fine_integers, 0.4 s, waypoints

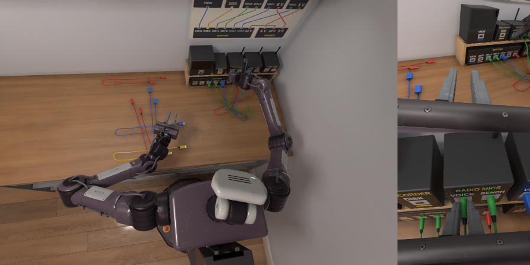R 746 -265 157, 70 0 -71, 1 -100 0, 10. L 500 102 187, 91 -36 -21, -37 -93 0, 21. Base. Camera 83 142 1149, 31 -16 -94, -12 -98 12
74598,-26486,15659,29054,96,11935,1025,50045,10171,18665,22290,-4296,18095,2058,0,0,0

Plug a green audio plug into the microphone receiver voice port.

74684,-26544,15646,29058,96,11927,2025,50056,10169,18641,22284,-4291,18094,2058,-19,-3,-1
